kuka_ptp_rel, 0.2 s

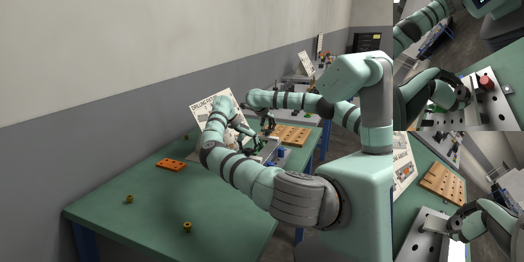R joints 109 33 -85 46 122 -137 166, 673 -211 120, 0 0 -100, 9 -100 0, 28, tips 12 20 104, 20 60 105, 5 60 105. L joints 95 26 -48 56 150 -120 -31, 553 -3 121, 0 -1 -100, 57 82 -1, 27, tips 14 -21 104, 20 -59 105, 6 -60 105. Torso joints 174. Base. Camera -257 661 589, 83 -45 -34, -49 -87 -4

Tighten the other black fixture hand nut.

R: PTP_REL {A1 -0.38, A2 1.61, A3 0.74, A4 3.29, A5 -1.97, A6 1.50, A7 -2.34}
R: GRIP(14.0)
R: SET_thumb({thumb_x -2.3, thumb_y -16.3, thumb_z 4.6})
R: SET_index({index_x 1.2, index_y 8.2, index_z 1.3})
R: SET_middle({middle_x 0.0, middle_y 8.0, middle_z 2.4})
L: PTP_REL {A1 -0.72, A2 1.00, A3 0.19, A4 2.27, A5 -2.07, A6 2.75, A7 1.76}
L: GRIP(13.1)
L: SET_thumb({thumb_x 2.4, thumb_y 16.0, thumb_z 5.5})
L: SET_index({index_x 1.6, index_y -8.5, index_z 1.8})
L: SET_middle({middle_x 0.2, middle_y -8.7, middle_z 3.0})
